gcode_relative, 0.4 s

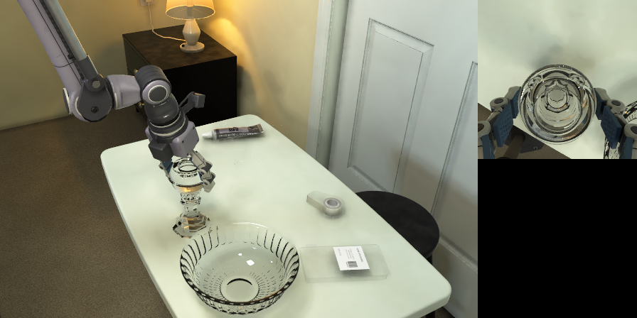R 439 27 788, 28 16 -95, 52 -85 1, 78. Camera 165 -710 1344, 39 74 -55, 89 -46 0

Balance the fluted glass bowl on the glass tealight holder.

G91 G1 X-0.1 Y0.1 Z-0.9 A0.0 B0.0 C0.0 S106.0
